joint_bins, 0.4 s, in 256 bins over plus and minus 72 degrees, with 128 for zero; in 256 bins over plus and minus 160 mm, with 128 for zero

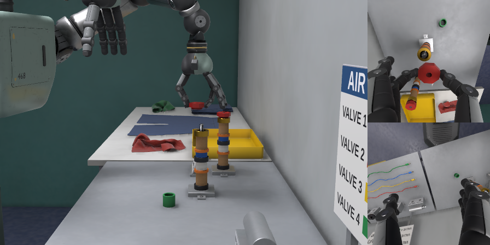R joints -21 147 52 110 -82 53 61, 433 -220 437, 0 0 -100, 0 100 0, 126, tips 0 -75 145, 23 74 147, 0 74 147, -23 74 147. L joints 126 23 -121 90 -74 32 154, 574 157 274, 1 0 -100, -100 -3 -1, 39, tips 0 30 145, 23 -77 145, 0 -27 146, -23 -80 144. Torso joints 706. Base. Camera 800 -1115 445, -20 96 -18, 98 21 0

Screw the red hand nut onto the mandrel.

128 128 128 128 128 128 128 255 128 128 128 128 128 128 128 128 128 128 128 128 126 121 128 119 127 130 129 48 128 128 128 128 128 128 128 128 128 128 128 128 128 128 128 128
